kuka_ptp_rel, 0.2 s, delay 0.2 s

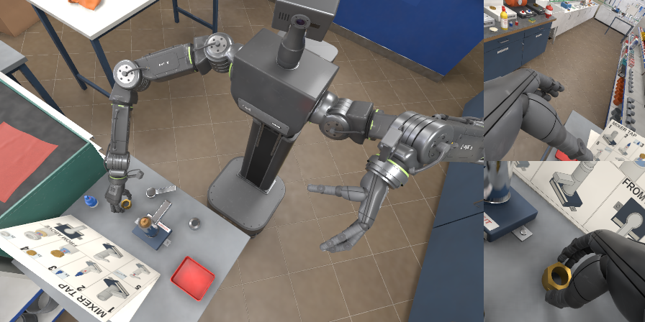R joints 65 52 -106 75 67 -15 34, 564 -299 20, -3 14 -99, 98 18 0, 40, tips 12 13 105, 20 66 105, 5 65 105, -8 33 53, -18 33 47. L joints 7 115 34 119 103 -62 116, 449 255 628, 50 -68 -54, -71 -68 21, 81, tips 13 10 103, 18 -89 104, 3 -89 105, -11 -90 102, -24 -88 86. Torso joints 812. Base. Camera 654 175 1049, -45 -18 -88, -55 83 11

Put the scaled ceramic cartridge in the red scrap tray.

R: PTP_REL {A1 -4.81, A2 2.99, A3 8.02, A4 5.11, A5 -11.01, A6 -1.57, A7 14.31}
R: SET_little({little_x 0.9, little_y -0.1, little_z 0.6})
